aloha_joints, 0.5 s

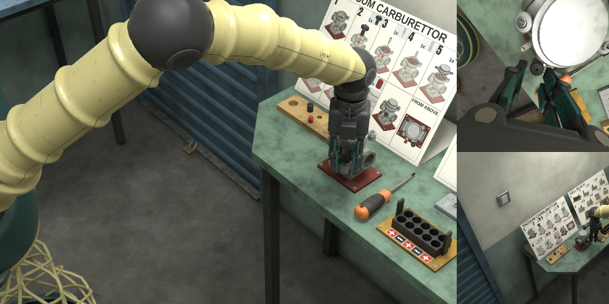R joints 137 23 16 91 -35 -54 -36, 812 -308 98, -1 0 -100, 81 -58 0, 30. Torso joints 511. Camera 175 -1190 1051, 29 70 -65, 90 -42 -5
[2.396, 0.401, 0.273, 1.594, -0.608, -0.947, -0.623, 0.27, 0.511]

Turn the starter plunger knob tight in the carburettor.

[2.416, 0.346, 0.213, 1.607, -0.522, -0.909, -0.349, 0.00, 0.510]
